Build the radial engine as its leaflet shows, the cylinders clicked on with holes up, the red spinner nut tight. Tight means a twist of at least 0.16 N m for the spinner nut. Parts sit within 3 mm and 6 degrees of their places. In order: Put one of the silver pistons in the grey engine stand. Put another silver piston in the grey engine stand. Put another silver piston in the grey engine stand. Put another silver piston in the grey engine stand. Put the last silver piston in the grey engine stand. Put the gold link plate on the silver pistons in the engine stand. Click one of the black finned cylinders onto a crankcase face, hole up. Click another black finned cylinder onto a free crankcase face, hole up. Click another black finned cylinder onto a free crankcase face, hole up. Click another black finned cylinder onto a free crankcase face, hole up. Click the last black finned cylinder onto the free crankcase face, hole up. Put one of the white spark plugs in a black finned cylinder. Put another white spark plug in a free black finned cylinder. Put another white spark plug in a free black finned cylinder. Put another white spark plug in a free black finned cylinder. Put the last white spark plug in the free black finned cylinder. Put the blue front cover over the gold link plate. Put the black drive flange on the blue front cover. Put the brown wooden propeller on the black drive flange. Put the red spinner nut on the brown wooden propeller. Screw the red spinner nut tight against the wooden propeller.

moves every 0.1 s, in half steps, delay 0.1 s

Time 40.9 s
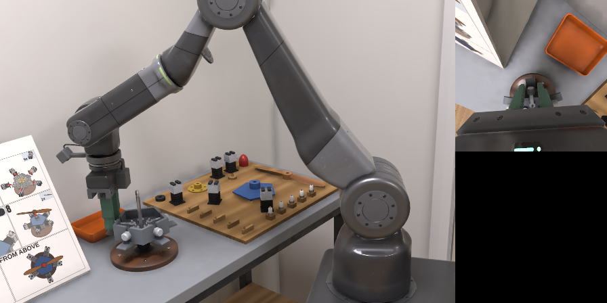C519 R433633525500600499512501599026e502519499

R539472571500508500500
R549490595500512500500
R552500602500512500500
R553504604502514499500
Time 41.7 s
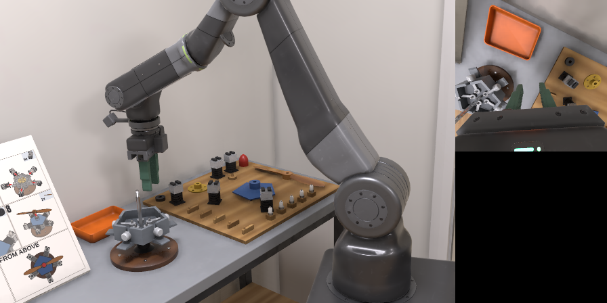C519 R451628560500600499527501596034e511517514

R556508607500514500500
R555512604500512500500
R553516600502512499500
R549524593502512499500
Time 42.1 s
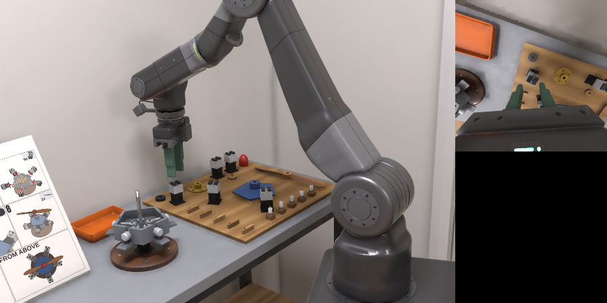C519 R463630583500600499536501593034e513519526

R543532582502510499500
R529536557502508499500
R517536530
R508522510
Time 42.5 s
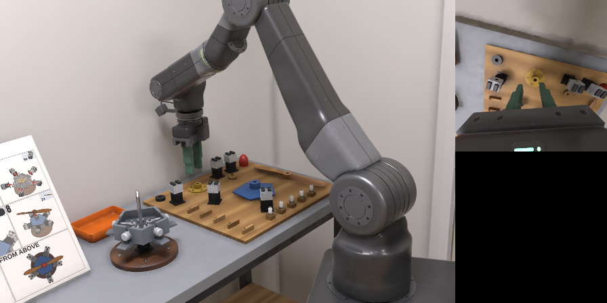C519 R471637601500600499543501590034e513525537

hold
hold
hold
hold
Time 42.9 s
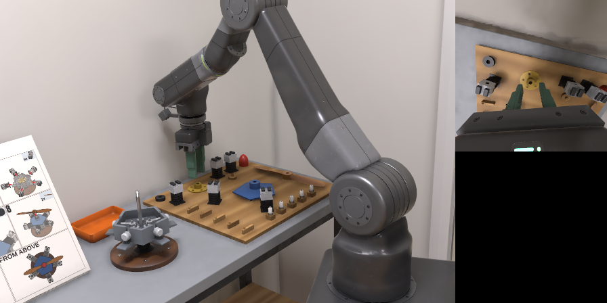C519 R472640603500600500543500590034e512526539

hold
R501514496
R501528496500498500500
R501536496
R501530497501498502466
R503518497
